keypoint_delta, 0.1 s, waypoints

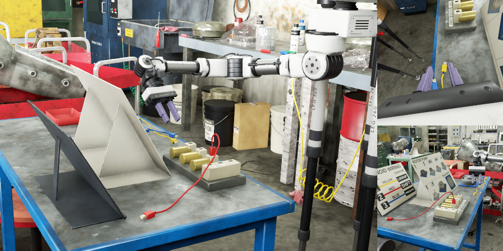R -45 447 1694, 47 70 -54, -75 -1 -66, 36. Base. Camera 527, 1 27 96, 100 -3 0

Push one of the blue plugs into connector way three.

R479521558500506514504507510 B500500500
